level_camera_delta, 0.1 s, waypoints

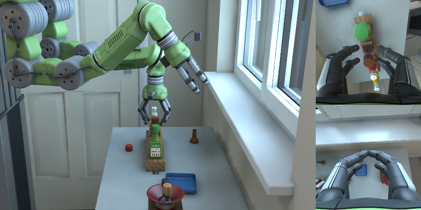R 130 322 1148, 61 79 0, 0 0 -100, 0, tips 18 -6 146, 18 7 145, -18 24 146, -18 -24 146. L -9 548 1428, -1 100 0, -98 -1 21, 43, tips 18 29 147, 18 -29 147, -18 -30 146, -18 30 147. Base. Camera 719, 0 32 95, 100 -1 0

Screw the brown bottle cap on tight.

R500500500t500502499i500498499m500500500r500500500 L504500501500466499500t500500500i500500500m500500500r500500500 B500500500
